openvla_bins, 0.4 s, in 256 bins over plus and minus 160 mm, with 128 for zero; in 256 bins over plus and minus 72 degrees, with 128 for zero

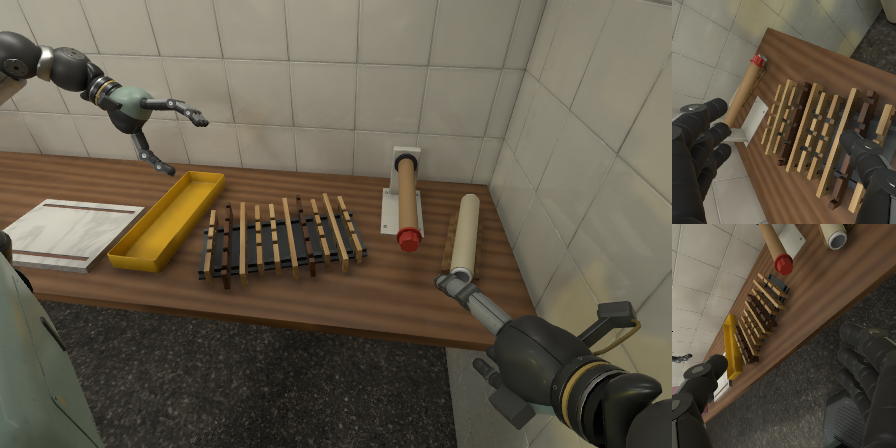R 165 118 428, -21 -10 97, 59 78 20, 100, tips 0 -61 145, 23 56 146, 0 56 146, -23 56 146. L -309 -161 717, 81 55 21, -58 79 17, 100, tips 0 61 146, 23 -57 147, 0 -57 147, -23 -57 147. Base. Camera 630, 0 -79 -61

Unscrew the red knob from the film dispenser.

146 129 155 131 118 201 155 128 135 129 128 122 128 128 122 128 128 122 128 190 109 163 188 170 134 159 128 122 127 128 133 128 128 133 128 128 133 128 128 128 128
